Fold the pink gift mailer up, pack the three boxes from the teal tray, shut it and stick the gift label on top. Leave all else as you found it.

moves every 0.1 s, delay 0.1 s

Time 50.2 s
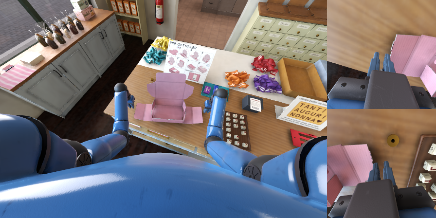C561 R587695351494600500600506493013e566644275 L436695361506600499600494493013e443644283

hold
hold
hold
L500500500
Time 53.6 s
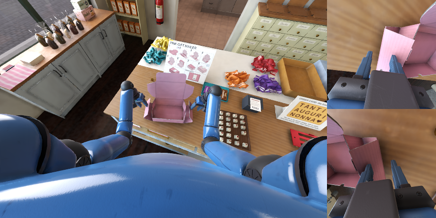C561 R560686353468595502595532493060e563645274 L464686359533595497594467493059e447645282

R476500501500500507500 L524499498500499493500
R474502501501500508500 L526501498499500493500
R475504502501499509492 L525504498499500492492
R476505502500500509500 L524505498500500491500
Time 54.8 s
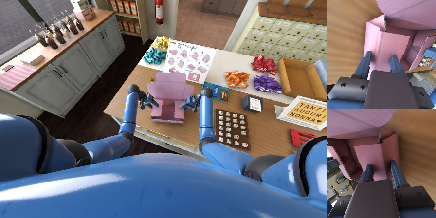C561 R538687354448586505585552494044e559646273 L484687358554584496584446495049e449645280

R503498499502500498500
R514484499503500490500
R525467498503500481540
R524456498506497478540
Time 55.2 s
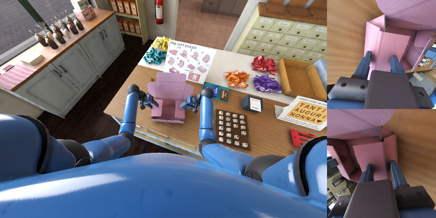C561 R542682354457590508590543497043e559646272 L484687357554584496584446495049e449645280

R516456499509491479540
R506472499510477483540
R499490499510463486540
R496499498509457487540
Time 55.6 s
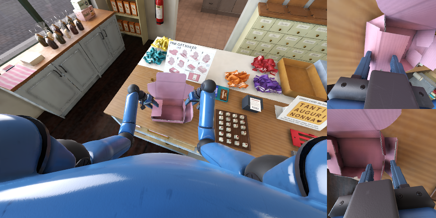C561 R547668353481597514596515525043e556646273 L484687358554584496584446495049e450646280

R496502498507456487540
R495502499506456486531
R495502499505456486500
R495504499502455487500
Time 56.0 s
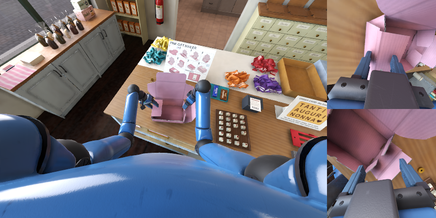C561 R545668352491598515559493580094e554646272 L484687357554584496584446495048e449645280

R495509500499458488500
R497526501492471492500
R499540500487485496500
R500528500491494498500
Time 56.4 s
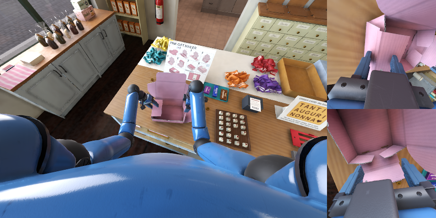C561 R544677352499600505510495599094e552645275 L484687358554584496584446495048e450646280

R500509500
hold
hold
R499507498499500500500
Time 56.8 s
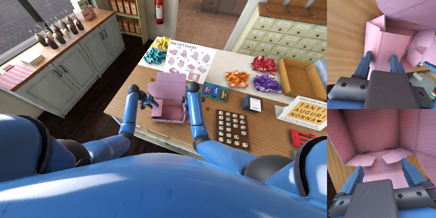C561 R544682352500600500507500600094e552644276 L484687358554584496584446495048e450645280

R499513497 L499502500
R500512495
R500508493500500500484
R500507495
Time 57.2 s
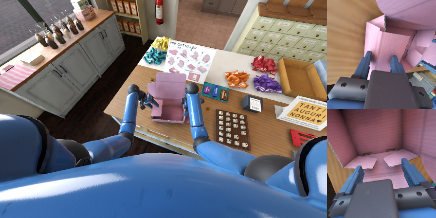C561 R544686351500600499507501600094e552645273 L484687358554584496584446495048e450645280

R500508499500500500470
R500509501
R500510501499500501500 L500502501500500502492
L502504501500500512500
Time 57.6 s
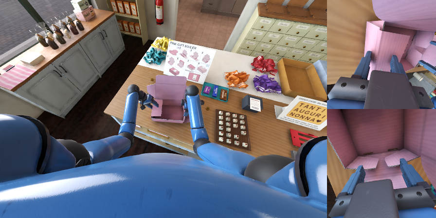C561 R544687350501600500507500600073e552646273 L484687358553585496584447495048e450646281

R500504501 L504506501501501522489
L503507501502500524500
R500503501500500500500 L501510501503499523488
L499512501509499523500
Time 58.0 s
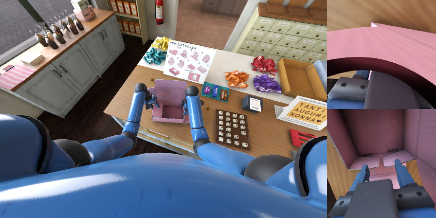C561 R543688350500600500507500600063e552646273 L485690358526597498596474494038e455645282

L499513501516499521494
L498513500520499512500
L499514500521499502490
L499515499521500498490
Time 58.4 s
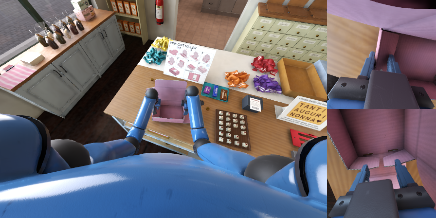C561 R544688351500600500507500600063e552646273 L484694358501597523600500493026e455649269

L498512500522500498493
L496511499521499499500
R500503500501500500500 L496509499519499499488
R500503500502500500500 L495506500511500499500
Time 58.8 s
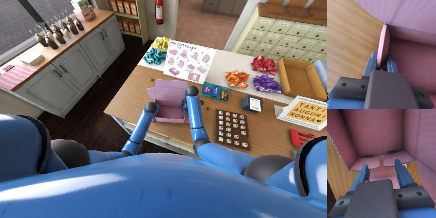C561 R543688351500600501507499600063e552646272 L483697358504585553600500494020e449651252

R500504500502500500500
R500504500502500501500 L497505500500500501500
R501500500503500501460
R501480500505500500460 L498504500499499501495
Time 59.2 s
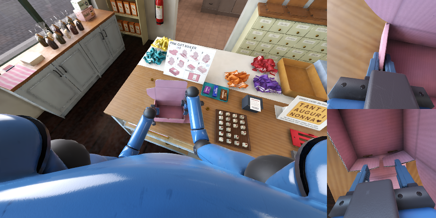C561 R543688350499600504506496600063e552646271 L483697358505581559600499493015e448651250

R501459500506503501460
R505457501506517504460 L498504500
R511468502505532508469
R515481503501542511500
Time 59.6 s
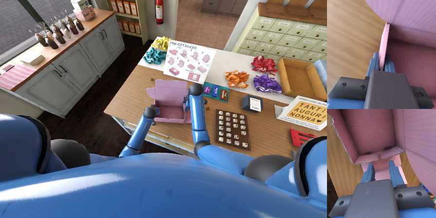C561 R545673350497599513525488596024e554647270 L483697358505581559600499493015e449651250

R516490503498546513500 L498504500
R515493504497546514500
R515493504497546514500
R516493504495547514500
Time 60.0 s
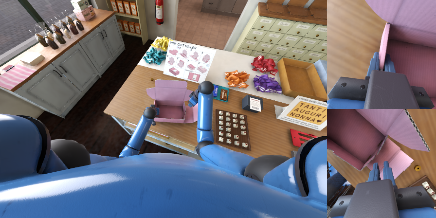C561 R552668351487598517582501558013e557646271 L482697358504581559600499493014e448651250

R519496503493545514500
R529504502493533514500
R539514501493519514500
R537527499493508513500
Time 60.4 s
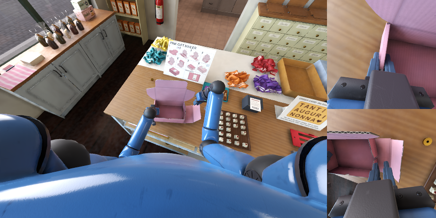C561 R566669352473595517596527500013e563646272 L482697358504581558600499493014e449651250

R528537499493501512500
R514546499494499512500 L499504500500500500500
R500549500496499511500
R481542501497499509500
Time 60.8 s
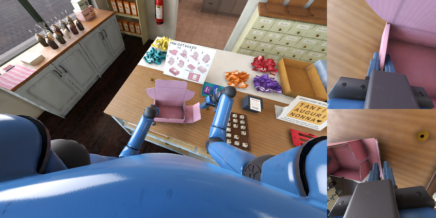C561 R573685352458590509590543496013e569644274 L482697358504581559600500493014e448651250

R467530502498500506500
R463526500496500503500 L501504501
R504503504499500499500 L501502504 B500500500
R518504503499500497496
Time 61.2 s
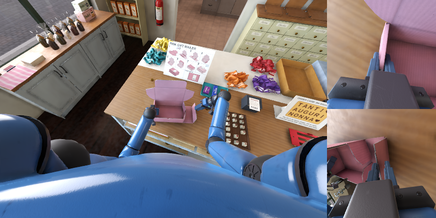C561 R565689356449585510586552498017e569645276 L483697359504580559600499494014e450652252

R507506503
hold
hold
hold
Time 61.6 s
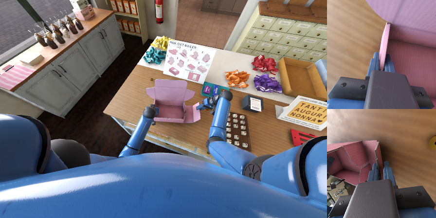C561 R569690354451586510587550497014e568644274 L482697358504581559600500493014e448651249

R505490499500500500534 L499501500
R512483499499500500500
R516484498498499500485
R518489496497499500500 L500501500
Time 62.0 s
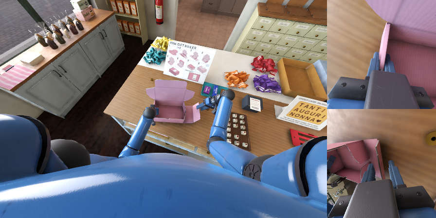C561 R572684353451587509587549497048e570643275 L482697358504581558600499493014e449651249

R520497494496499500500
R520503495495499500500
R513504497
hold
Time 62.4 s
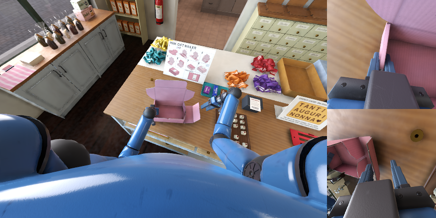C561 R581684351451587503587549495030e574641278 L482697358504581558600499493014e449651250

hold
hold
hold
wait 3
R501501500
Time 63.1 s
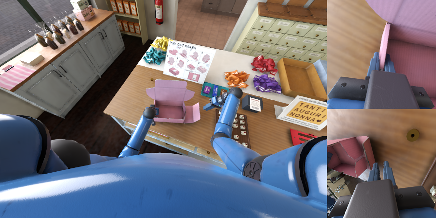C561 R581684351451587503587549495013e574641278 L482697358504581558600499493014e449651250

hold
hold
hold
R497509501500499501487
R494519501500499502500
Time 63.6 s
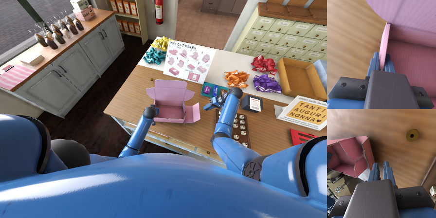C561 R581684351451587503587549495013e574641278 L482697358504581558600499493014e449651250

R492523501500500503500
R491523501500500503500
R489521501
R486519501500500501500
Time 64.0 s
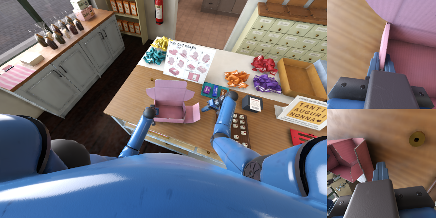C561 R577696352447585502585553496000e573641278 L482697358504581558600500493014e449651250

R484518501
R483516501500501501500
R480510501
R479506501
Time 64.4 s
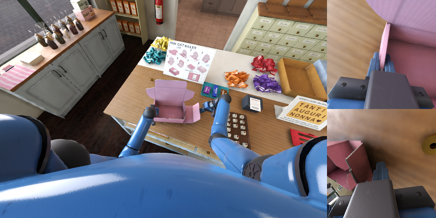C561 R570702352446584502584554495000e571642278 L482697358504581558600499493014e449651250

R483503501
R488500500
R492496500
R494493500
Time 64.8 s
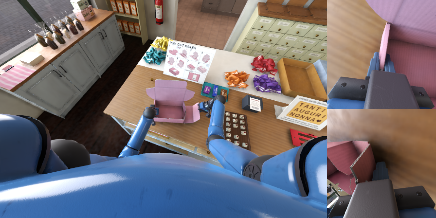C561 R564703352446584503584554495000e568643276 L482697358504581558600500493014e449651250

R493491500
R491489500500499501500
R490488500
R489487500
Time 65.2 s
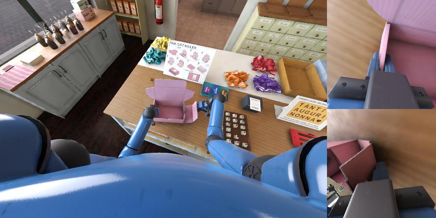C561 R561699353446584503584554495000e567644276 L481697358504581558600500494014e448651249

R489487500
R491488501
R494492501
hold
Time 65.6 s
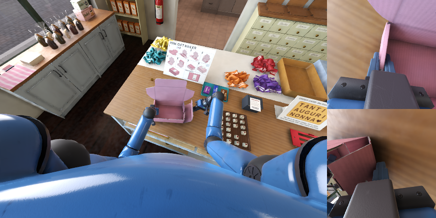C561 R557693353446584502584554495000e566644275 L482697358504581558600499493014e449651250

hold
hold
R496494500500500499500
R491489501500500498510
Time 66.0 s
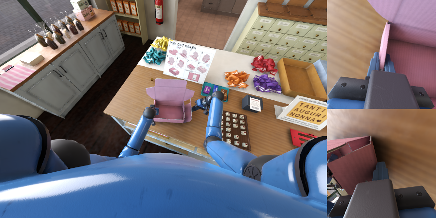C561 R557693353446584502584554495000e565644275 L482697358504581558600499493014e449651250

R489489501500500498508
R489490500500500498516
R487490500500500498500
R485490501500500498524
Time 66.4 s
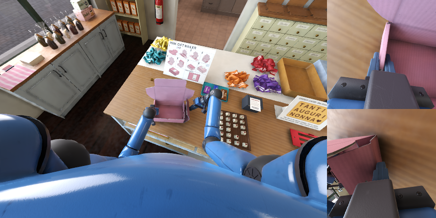C561 R552688353449586502586551495008e563645274 L482697358505581558600499493014e449651249

R484492501
R483495501500500500532
R484499501
R482502500500499502516
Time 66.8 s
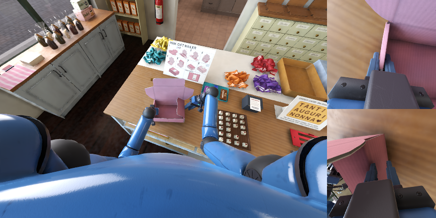C561 R546685354451587503587549494033e561645274 L480697358505581558600499493016e448651249

R481508499500499504500
R479511499500499505500 L508500501500500501491
R481509499 L509501502500500501491
L511501502500500500490
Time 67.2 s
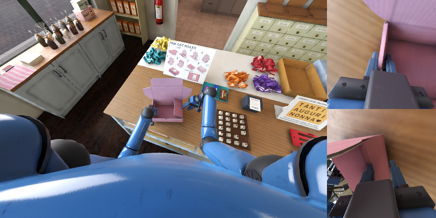C561 R544687354449586504586551494040e561645274 L479697358504581558600500494020e448651249

hold
L511501502500501501491
L511501502500501501491
L511501502500500501491
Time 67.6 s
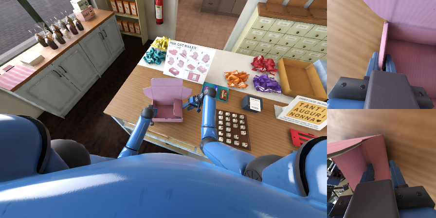C561 R544687355449586504586551494040e561645274 L479697358504581558600499494018e448651249

hold
hold
hold
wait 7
R494504498
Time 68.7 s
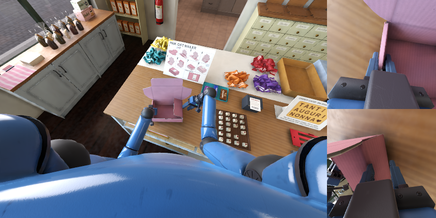C561 R544687354450586504586551494040e561645274 L479697358504581558600499494018e448651249

R503504497499498503504
R509504498 L511501502500500501494
R512503498500499502492
R513503499500499500500
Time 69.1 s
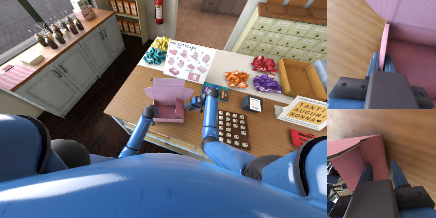C561 R549688353448585503585552495047e563645274 L481697358505581558600498494014e449651249

R514504499500500499481
R515505499
R515506499500500500492
R515507499500499499500
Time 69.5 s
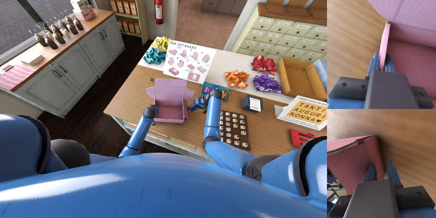C561 R555690353448586503585552495020e565644275 L482697358504581558600500494014e449651250

R515507499500500498493
R516507500
R517505500
R517501499
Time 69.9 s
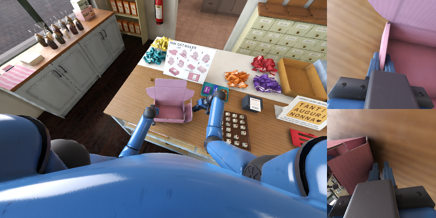C561 R563693353450586503586550495013e567644275 L482697358504581558600500494014e449651250

R516497499
R511491499
R506487500
R502491500
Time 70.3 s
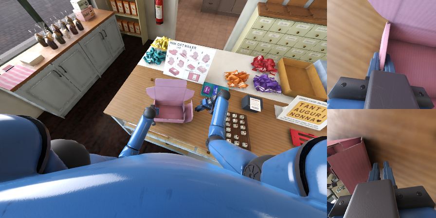C561 R567690352450586503586550495013e569643276 L482697358504581558600500494014e449651250

hold
hold
hold
R492498500
R484495500
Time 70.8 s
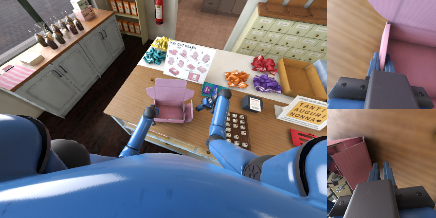C561 R567689352450586503586550495013e568643276 L482697358504581558600500494014e449651250

R483496500 L500500500500500500507
R485498501
R484496501
R483493501500500500504
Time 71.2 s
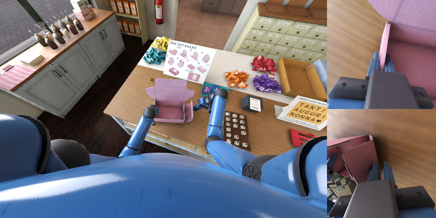C561 R560687352450587503586550495013e566644275 L482697358504581558600500494014e449651250

R483494500
R483496500500500500511
R482499501
R483501501500499500519
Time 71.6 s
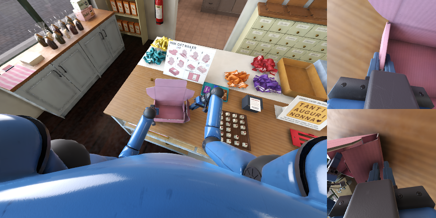C561 R552685353450587503587550495018e563645274 L482697358504581558600500494014e449651250

R484502500
R486503500
R491503500
hold
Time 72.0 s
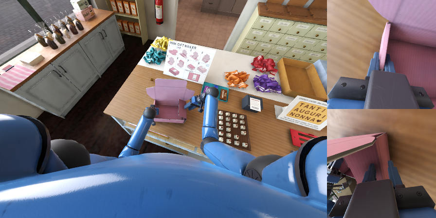C561 R546686353450587503587550496032e561645273 L482697358504581558600500494014e449651250

hold
hold
R495502500499500500507
R490504500499500500515
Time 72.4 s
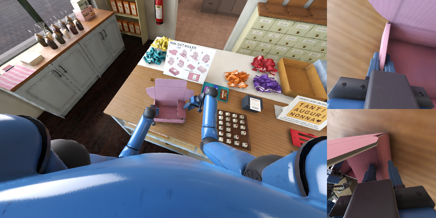C561 R545686353450587503586550496032e561645274 L482697358504581558600500494014e449651250

R488506500500500502500
R489507500500500501508
R490507500499500491500
R492507500499500480495
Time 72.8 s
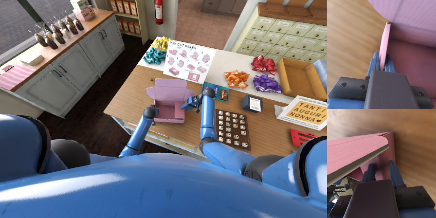C561 R540688353450587502587550495047e559645273 L482697358504581558600500494014e449651250

R496508501499500476500
R499510500500500476500
R501511500506501476500
R502512500513502477496 L500501500500500500516
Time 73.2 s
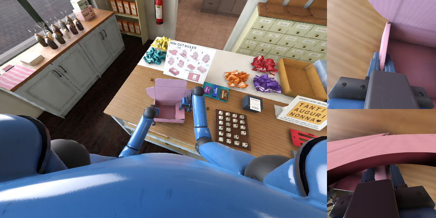C561 R539691354483599503598517495038e553646272 L482697358504581558600500494014e449651250

R503512499517501483500 L500502498
R504512499518500490493 L500504497500499501500
R505512499520499493500 L500504497
R506510499521499493500 L500502499501500501500
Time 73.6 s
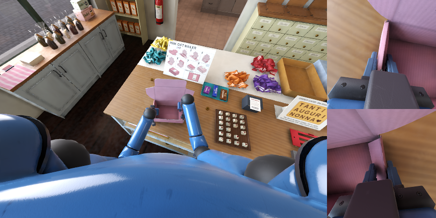C561 R540696354507594533600495495029e553650257 L482698357503581558600500495030e449651249

R508510499521498493500 L497502500501500505500
R510508499519498494500 L495502501500500509500
R510505499513499496500 L494500502500500508500
R510502499506499498500 L493499501500500506500
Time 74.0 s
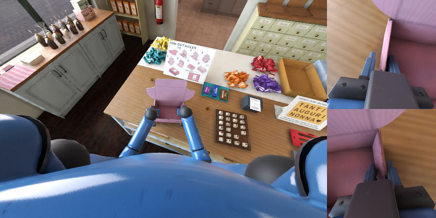C561 R542698354512582555599489495029e556651243 L481699357497581559600508494031e449651250

R510500499 L492498501500499504500
R509498499 L492496501
R507497499 L493497500
R506499499
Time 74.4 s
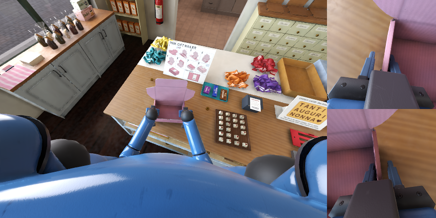C561 R544698353511581558599489496030e556651241 L479698357494580559599511495032e449651250

R505504500 L495504499
R505509500 L496509500
R505511500 L496511500
R505514499 L496513500
